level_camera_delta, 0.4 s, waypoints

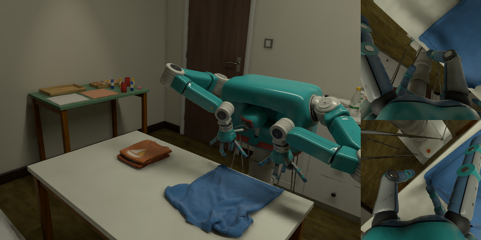R 240 574 1219, 18 97 18, -65 26 -72, 35, tips 0 -24 123, 94 0 110, 0 24 123, -96 0 108. L 424 577 1030, 18 97 19, -65 26 -71, 34, tips 0 24 123, 96 0 108, 0 -24 123, -92 0 112. Base. Camera 655, 1 33 94, 100 -3 0

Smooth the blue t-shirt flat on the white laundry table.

R502498503500501500501t500500500i502500498m500501500r500500500 L501499502500500500501t500500500i500500500m500500500r496500496 B500506413
